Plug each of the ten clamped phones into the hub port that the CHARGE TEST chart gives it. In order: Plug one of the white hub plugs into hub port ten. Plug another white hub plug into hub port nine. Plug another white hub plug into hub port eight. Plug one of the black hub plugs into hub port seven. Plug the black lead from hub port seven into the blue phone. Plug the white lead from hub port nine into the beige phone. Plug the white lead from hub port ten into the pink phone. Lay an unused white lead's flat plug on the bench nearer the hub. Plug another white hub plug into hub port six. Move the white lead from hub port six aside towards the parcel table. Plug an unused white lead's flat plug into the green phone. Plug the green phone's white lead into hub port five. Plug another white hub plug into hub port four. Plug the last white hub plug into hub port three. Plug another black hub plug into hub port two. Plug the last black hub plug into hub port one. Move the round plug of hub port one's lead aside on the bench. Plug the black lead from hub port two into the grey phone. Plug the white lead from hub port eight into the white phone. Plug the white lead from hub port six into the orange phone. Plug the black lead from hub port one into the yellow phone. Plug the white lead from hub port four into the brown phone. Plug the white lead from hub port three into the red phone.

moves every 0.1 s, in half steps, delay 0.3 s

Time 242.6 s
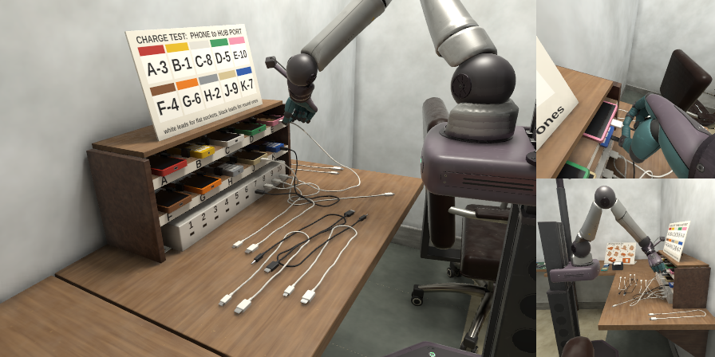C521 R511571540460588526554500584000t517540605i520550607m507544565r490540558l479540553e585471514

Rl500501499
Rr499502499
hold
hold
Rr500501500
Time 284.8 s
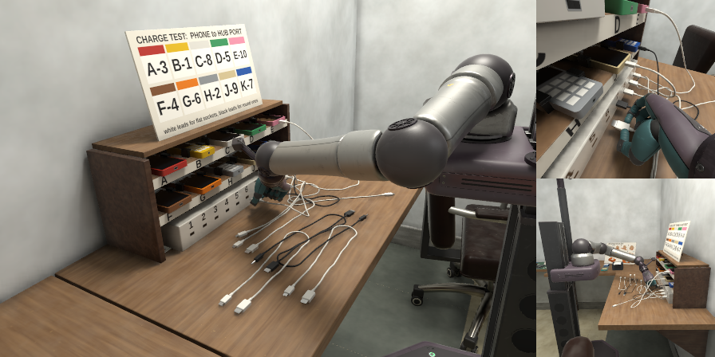C521 R488612496457587523548500588004t517533606i518559609m506545562r490543556l478542551e551546390

hold
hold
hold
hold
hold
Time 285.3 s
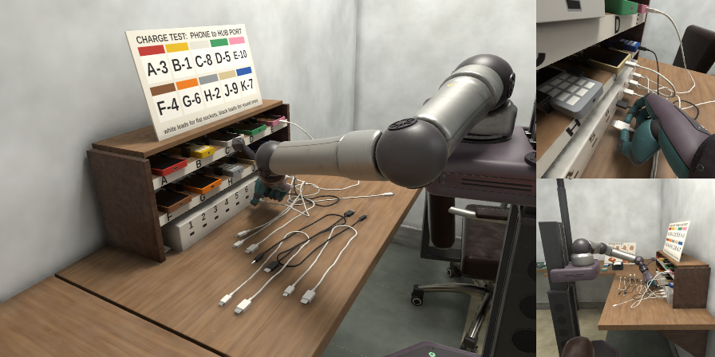C521 R488612496457587523548500588004t517533606i518559609m506545562r490543556l478542551e551546390

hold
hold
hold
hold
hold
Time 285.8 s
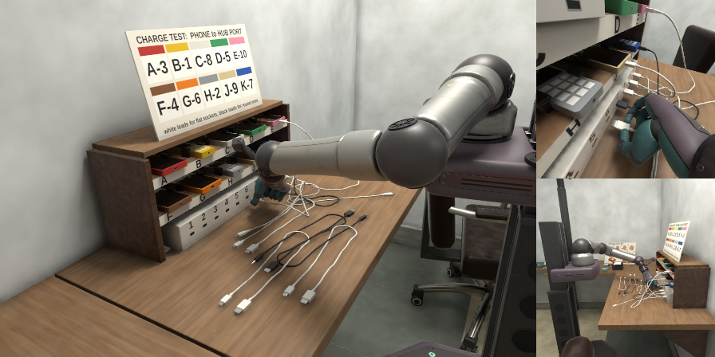C521 R488612496457587523548500588004t517533606i518559609m506545562r490543556l478542551e551546390

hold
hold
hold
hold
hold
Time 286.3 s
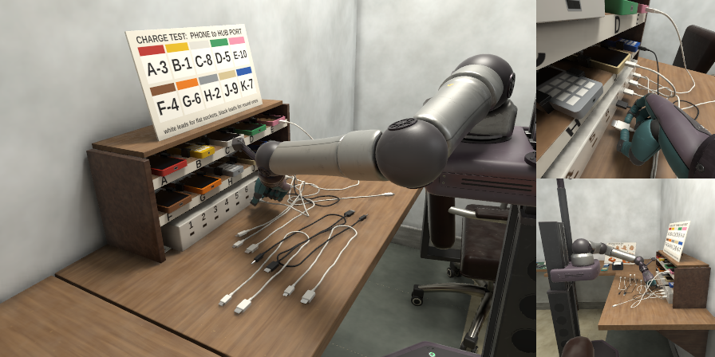C521 R488612496457587523548500588004t517533606i518559609m506545562r490543556l478542551e551546390

R497498506500504500500
R492498511500508500500
R492498511
R493498508
R497498506
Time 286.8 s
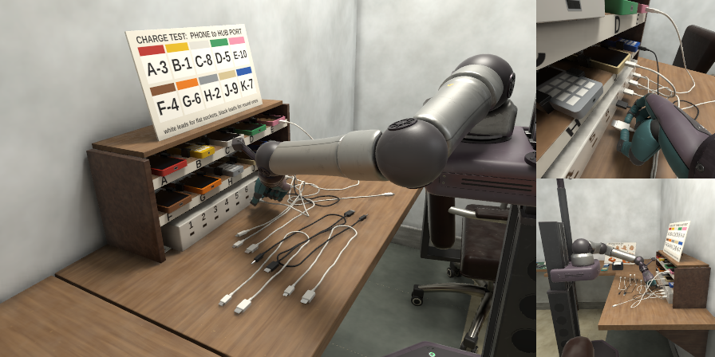C521 R488612497458587524549500587004t517533606i518559609m506545562r490543556l478542551e550546391

R497498506
R496498505
R495498503
R496498502
Rt501504497i502492495
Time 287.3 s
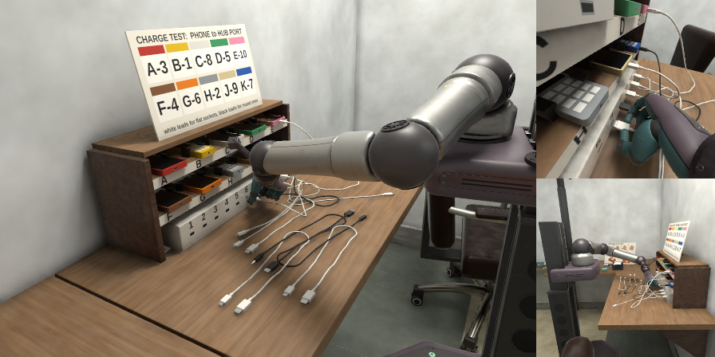C521 R486612498458588525551500586004t517533606i518559609m506545562r490543556l478542551e548547393

Rt501506497i502491495
Ri502490494
Rt501508496i502489494
Rt502509495i502488493
hold
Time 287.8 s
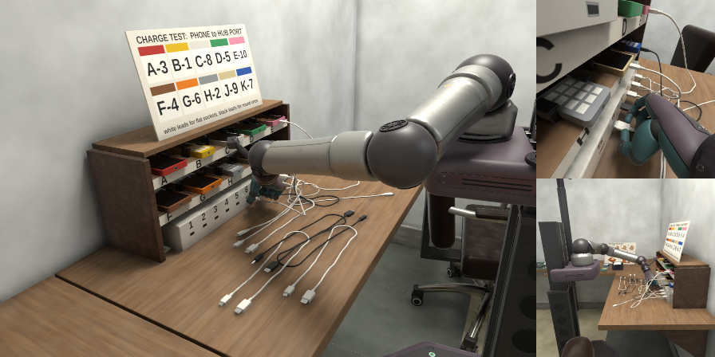C521 R486612498458587525551500586004t517533606i518559609m506545562r490543556l478542551e548547393

hold
hold
Rt503515492i504483489m500500501
R499498503t503520488i505479485
R497498504i505478484
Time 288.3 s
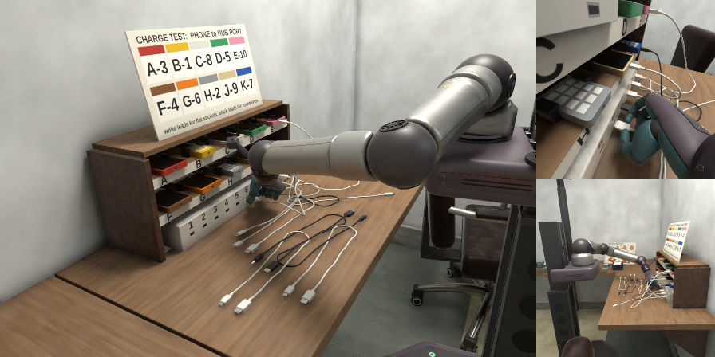C521 R486612498458587525551500586004t516533606i518559609m506545562r490543556l478542551e548547393

R495498503t503521487i505477484
R493498504t504521487
R491498505
hold
Rt503516491i504482488
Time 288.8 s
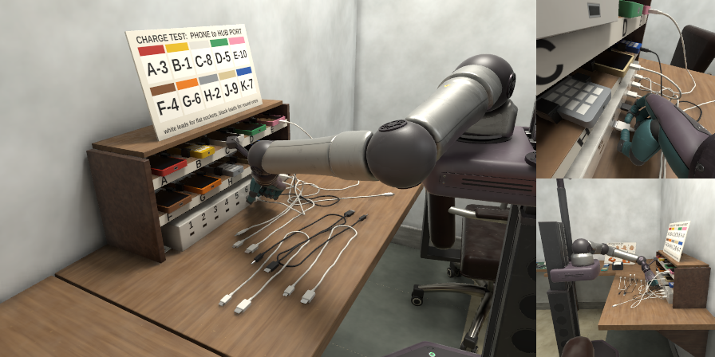C521 R486612499459588525551500586004t516533606i518559609m506545563r490543556l478542551e548547393

Rt501506498i501493497
R492500502t500499500i500501500
Rt501496502i500503500
R496500502t501494501i500505499
Rt500496500i500504500
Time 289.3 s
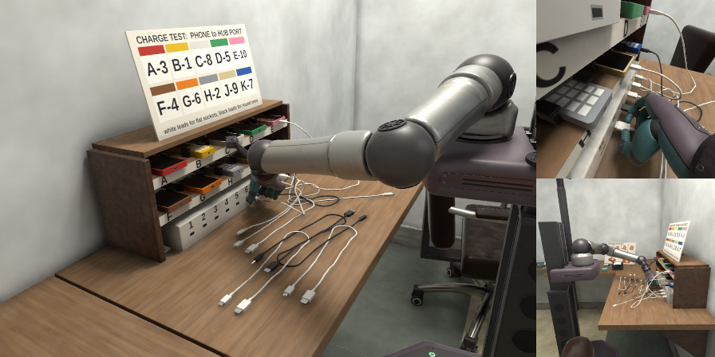C521 R485612499459588525551500586004t515533606i518560609m506545563r490543556l478542551e547547394

Rt500499499
Ri500503501
R507500501
R520502491
R532506480i499503501e525508479
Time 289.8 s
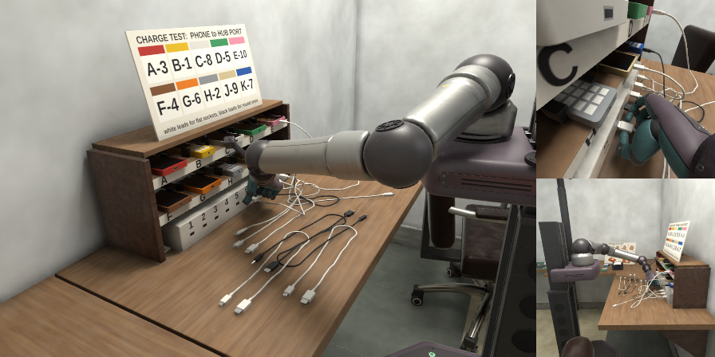C521 R484612499458587525551500586010t516529607i518563609m506545563r490543556l478542551e547547394

R531506481
Ri499503500r500500501
Rt501500500i500500499m500499505r500498503l500500503
Ri500499499m500498507r500498506l500499504
Ri500498499m500498508r500499504l501497506
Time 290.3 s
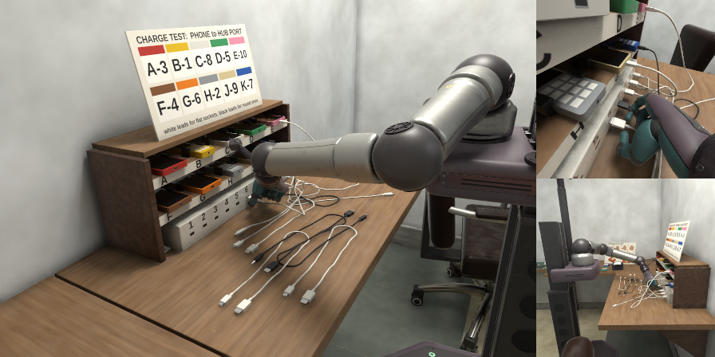C521 R488613496458587525551500586011t516529606i517566610m506545563r490543556l478542551e551548391

Rm500500506r500500502l501498503
Rm500500504r500500502
Rl500500502
Rr500500502
Rr500500502
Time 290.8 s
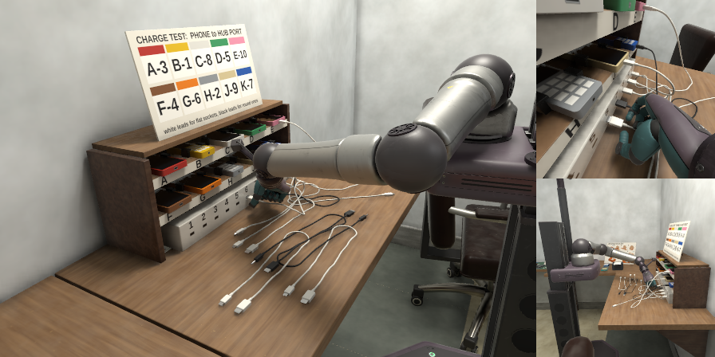C521 R488613496458587525551500586010t517529607i517565608m506543573r490541561l478540556e551548391

Rr500500502l501500501
Rr500500502l501500501
hold
Rr500499501l500499501
Rr500499501
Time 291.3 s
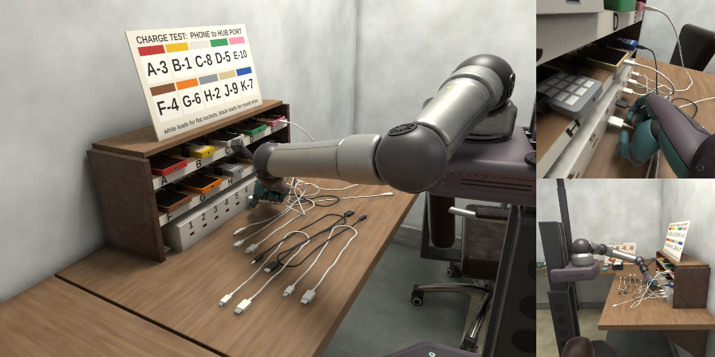C521 R488613496458587525551500586010t517529606i517565608m506543573r490541564l479540559e551548391

R504500503
R505504504
hold
R502504504
hold
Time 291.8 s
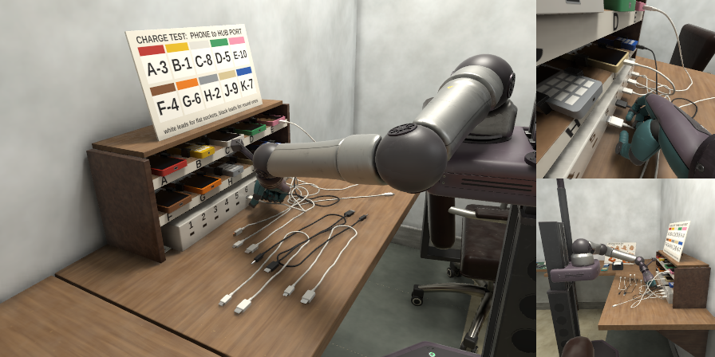C521 R488613496458587525551500586010t517529606i517565608m506543573r490540566l479539560e551548391

Rt501505500i501495500
R503498501
Rt500504500i500495500
Rt500502500i501494500
hold
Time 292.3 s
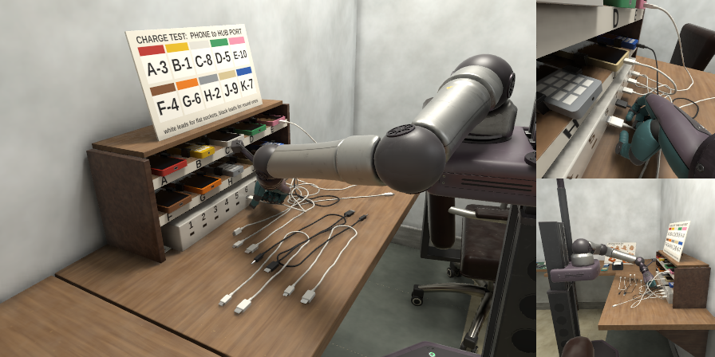C521 R488614497458587525551500586006t517531607i518563608m506543573r490540566l479539560e551548391

Rt500501500i501494500
Rt500502500i500494500m500500501
Rt500503500i500494499
Rt500498499i501494498
Rt500498499i501494497
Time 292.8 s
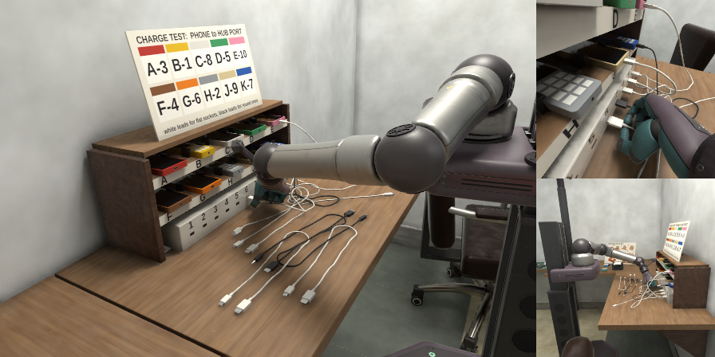C521 R488614497458587525551500586000t518535607i519555609m506543574r490540566l479539560e551548391

Rt501508496i502492495m500501499r500500499l500501499
Rt502516492i503489491m500500497r500500497l501500497
R500496500t502519490i503486489
R497490499t502519488i503484488m500500497r500500497l501501497
R496486500t502517490m500500497r500500497l501501497
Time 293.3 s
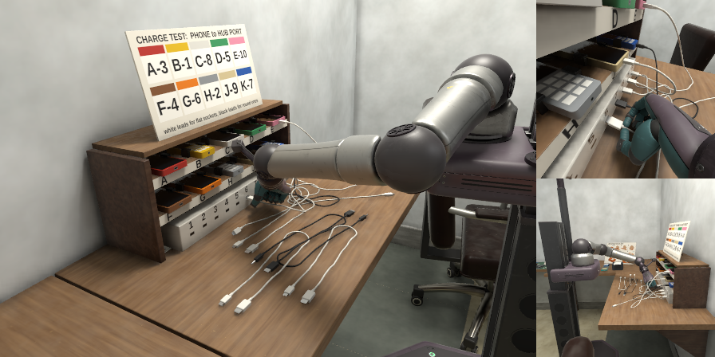C521 R489614497458588525551500586000t518536606i520549607m507543574r490540565l478539559e551548391

R491488505t503518489m500500497r500500497
R485494510t503520487i504482486m500500497r500500497l500500498
R480498513m500500497r500500497l500500498
R480502513m500500497l500500498
R480504513m500500497r499501498l500501498
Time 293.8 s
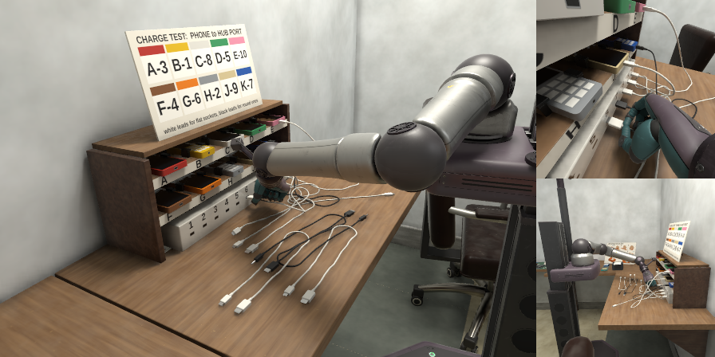C521 R488612496459588525551500586000t517539605i520549606m507543569r491540561l479540555e550547391

R485506510m500500497
Rm500501498l500501499
Rm500501498r500501499l500501499
hold
Rm500501499r500501499
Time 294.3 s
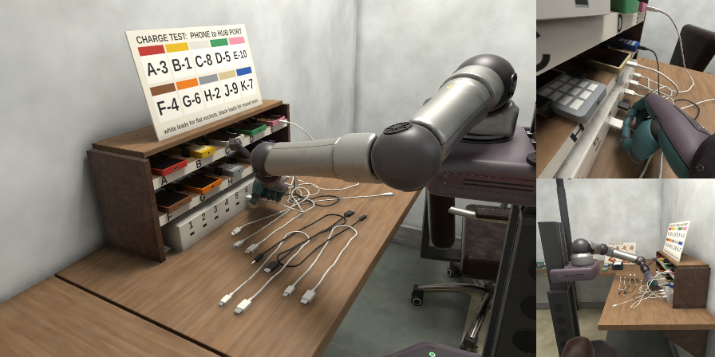C521 R487613497458587525551500586000t517540605i520549606m507544564r490541557l479541552e549548392

Rr500502499
hold
hold
hold
hold
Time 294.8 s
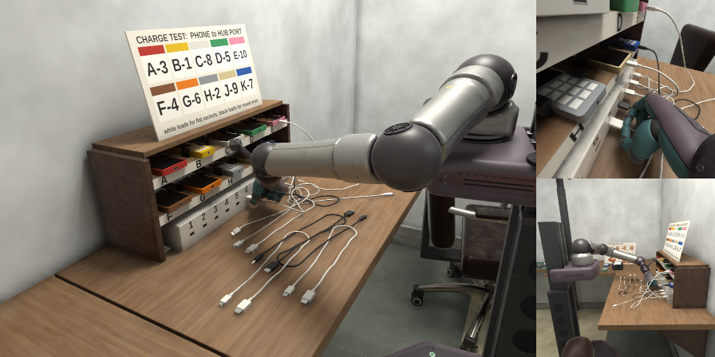C521 R487613497458587525551500586000t517539605i520549606m507545563r490543556l478542551e549548392

hold
hold
R499502503
hold
hold
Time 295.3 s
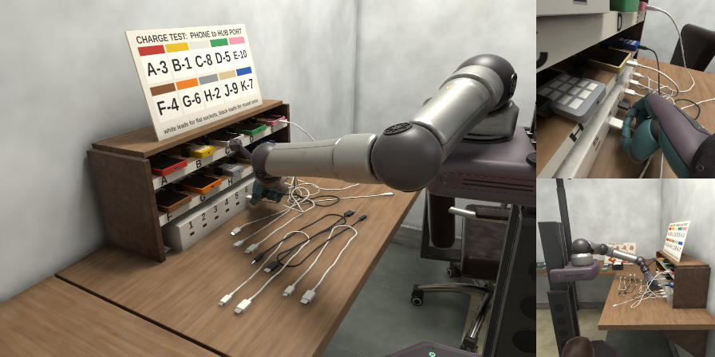C521 R487613497458587525551500586000t517539605i520549606m507545563r490543556l478542551e549548392

Rt504520486
hold
R501500502
hold
hold
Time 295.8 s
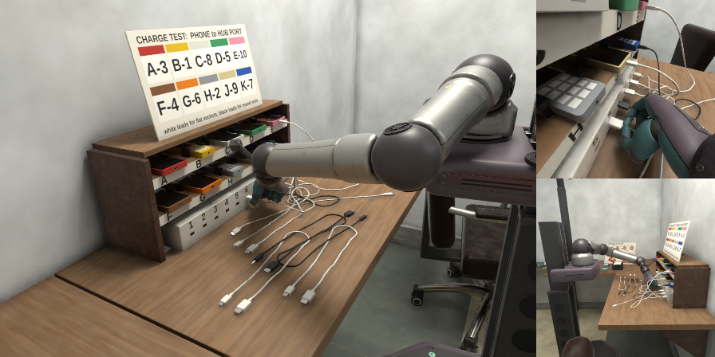C521 R487613497458587525551500586000t517539605i520549606m507545563r490543556l478542551e549548392

Ri505481485
R503498501
hold
Rt504521486
hold
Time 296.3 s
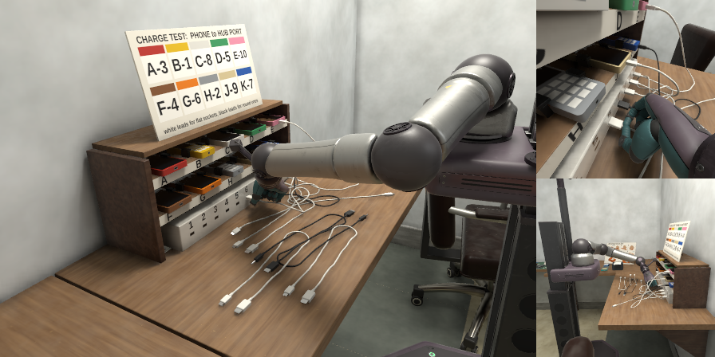C521 R487613497458587525551500586000t517539605i520549607m507545563r490543556l478542551e550548392

hold
Rt503519487i504483486m500500501
Rt502511493i502493493m500500503r500500503l500499501
Rt501499499i499506499m499500506r500497505l501498505
Rt501494501i499511501m499499507r500498509l501497506
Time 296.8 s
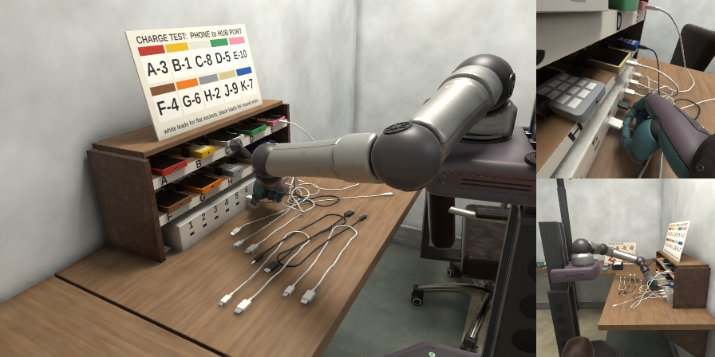C521 R487613497458587525551500586000t517539606i520549607m507545563r490543556l478542551e550547392

Rt501493501i498510501r500498507l501499506
Rt501493502i499508502m500500503l500500504
Rt500497500i499503500m500500502r500500502l500500502
Rt500501500m500500502l500500501
R503494501t500501500i500499500m500500502
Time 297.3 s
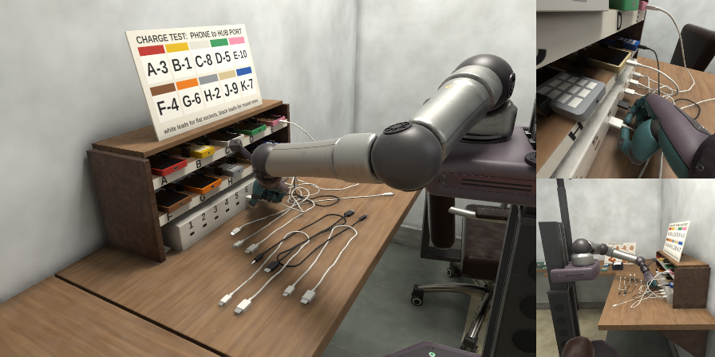C521 R487613497458587525551500586004t518533606i518561608m506544570r490540565l479539558e550547392

R505486497m500500502
R513470491t500496500i500503500
R530450479500496500500
R545426469500492500500m500500501
R559406461500490500500e559430450
R562390455499488498500
